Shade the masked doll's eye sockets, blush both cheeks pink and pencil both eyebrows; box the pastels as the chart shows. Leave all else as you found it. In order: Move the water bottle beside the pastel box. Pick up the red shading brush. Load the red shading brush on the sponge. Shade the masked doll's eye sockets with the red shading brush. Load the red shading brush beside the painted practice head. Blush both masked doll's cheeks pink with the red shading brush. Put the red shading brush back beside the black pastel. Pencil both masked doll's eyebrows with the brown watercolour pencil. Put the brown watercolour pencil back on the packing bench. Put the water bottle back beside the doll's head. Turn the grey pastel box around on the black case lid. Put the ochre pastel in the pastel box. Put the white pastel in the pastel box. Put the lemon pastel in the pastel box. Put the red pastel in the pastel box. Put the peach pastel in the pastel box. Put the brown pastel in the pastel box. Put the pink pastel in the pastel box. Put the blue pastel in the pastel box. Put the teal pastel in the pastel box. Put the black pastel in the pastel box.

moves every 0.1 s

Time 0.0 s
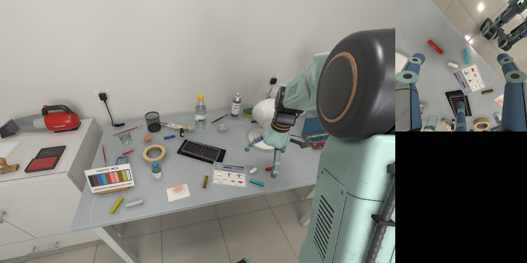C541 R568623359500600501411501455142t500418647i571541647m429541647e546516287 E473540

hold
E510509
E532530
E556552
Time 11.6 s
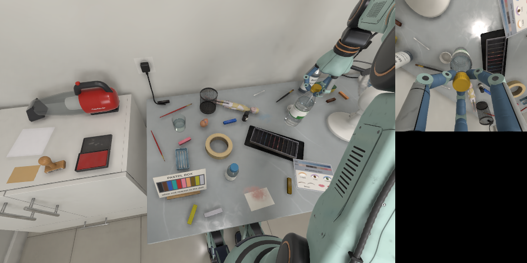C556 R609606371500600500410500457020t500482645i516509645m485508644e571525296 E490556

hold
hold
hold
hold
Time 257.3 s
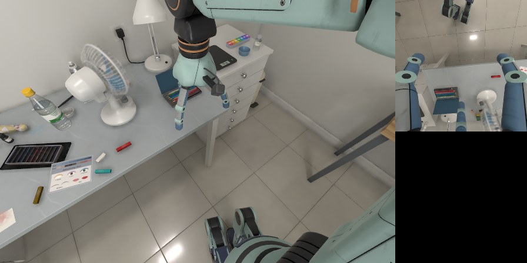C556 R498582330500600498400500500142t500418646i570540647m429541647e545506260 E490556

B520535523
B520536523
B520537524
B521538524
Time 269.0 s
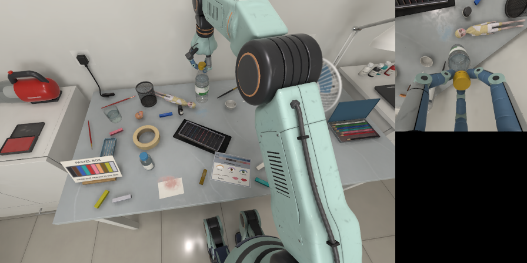C556 R505604405498598517458483589020t500480645i518509645m487507644e531542311 E490556

hold
R500499499
R500500499
R500501500
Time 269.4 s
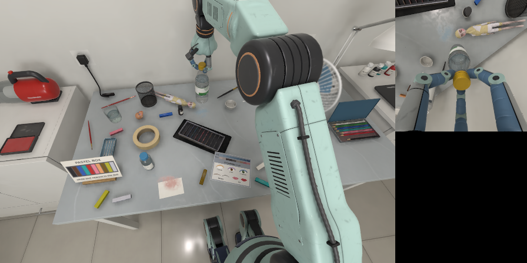C556 R505605405498598517458483589020t500480645i518509645m487507644e531542311 E490556

R500501500
R500501500i485489491m510492493
R500501499
R501501499
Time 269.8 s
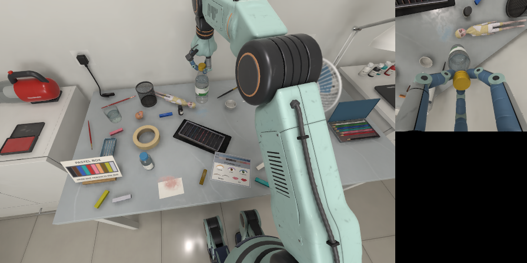C556 R505606405498598517458483589020t500480645i518509645m487507643e531542311 E490556

R500501500
R500502500
R500499500
hold
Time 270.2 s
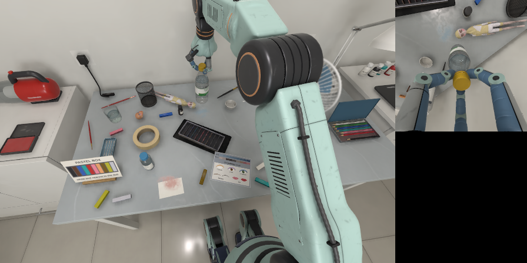C556 R505606405498598517458483589020t500480645i518509645m487507643e531542311 E490556

R500499500
hold
hold
Rt501514493i486489491m510494494
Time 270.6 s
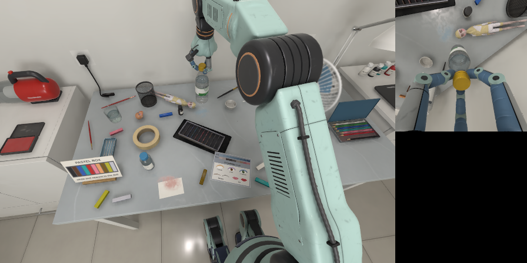C556 R505606405498598517458483589020t500480645i518509645m487506643e531542311 E490556

R500500500t500507497i493494496m505497497
Rt500499500i499500500m500499500
Rt500498500i502501500m498501500
Rt500496500i503502500m497502500
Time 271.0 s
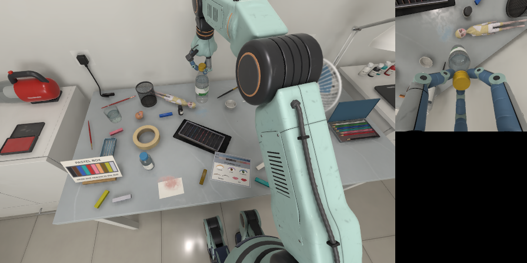C556 R505606405498598517458483589024t500478645i519510645m486507644e531542311 E490556

Rt500490500i509506500m488507501
Rt500486501i513508501m481512502
Rm480512502
Ri506504501m484510501
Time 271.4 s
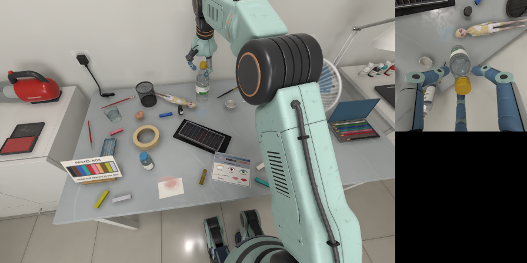C556 R505606405498598517458483589054t500465646i530517646m469518646e531542311 E490556

Rm496503501
Rt500499500m503499500
Rm505497500
hold
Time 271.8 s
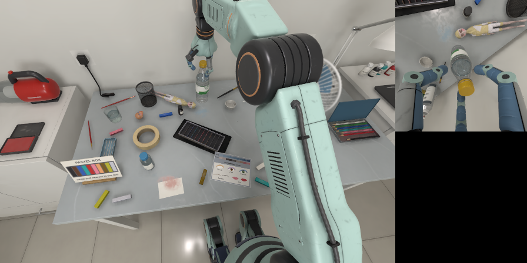C556 R505606405498598517458483589060t500463646i532518646m466520646e531542311 E490556

hold
hold
hold
hold
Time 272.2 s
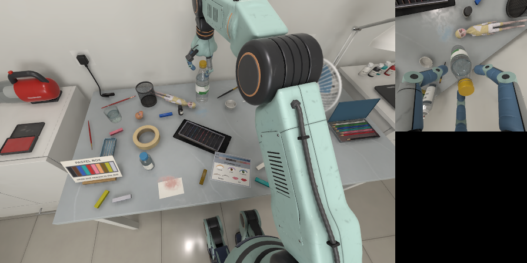C556 R505606405498598517458483589059t500463646i532518646m467519646e531542311 E490556

hold
hold
R500488498
R501476495t500493500i506504500m495503500
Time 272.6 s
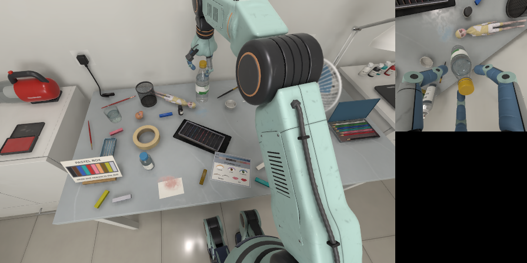C556 R505604404498598517458483589059t500463646i532518646m467519646e531542310 E490556

R501470489499503500500t500481500i516510500m485509500
R502472481499506500500t500471500i526515500m475514500
R505491466498510501500t500476500i524514500m476514500
R508512451497513502500
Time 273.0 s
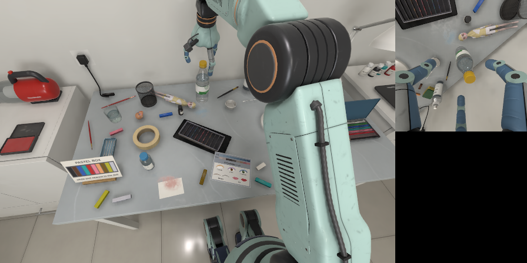C556 R506595396498599516466484593112t500435647i555532647m445532647e533532303 E490556

R509523444496515502500t500493500
R509525444496516501500
R509526445496516501500
R508528446495517501500
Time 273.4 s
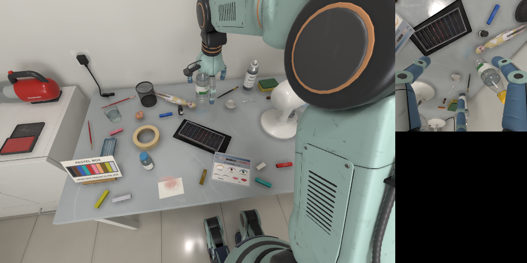C556 R510605372499599512489488599127t500428647i562536647m438536647e538518286 E490556

R501535457494522501500
R494541473494526501500
R489544488494528501500
R487541496494526500500
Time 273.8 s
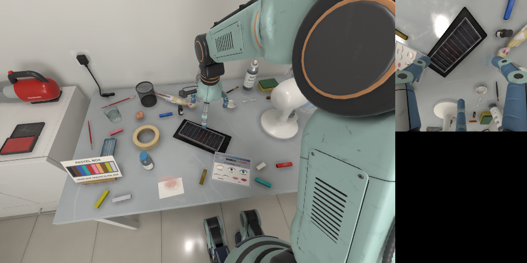C556 R508622359500600504526496597127t500428647i562536647m438536647e537517286 E490556

R490532497496520500500
R494520495498513500500
R498509495499506500500
hold
